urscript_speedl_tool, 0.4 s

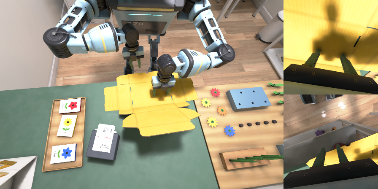R -12 672 487, 12 97 -20, 99 -12 3, 35. L 132 691 318, 3 97 -23, 99 0 11, 66. Base. Camera 707, 3 91 41, 100 -4 0

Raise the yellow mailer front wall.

speedl(in_tool([-0.001, -0.001, 0.001, 0.00, -0.01, 0.00]), a=5) # right
rq_move(188) # right
speedl(in_tool([0.000, 0.000, 0.000, 0.00, 0.00, 0.00]), a=5) # left
rq_move(102) # left
set_base([0.000, 0.000, 0.000])
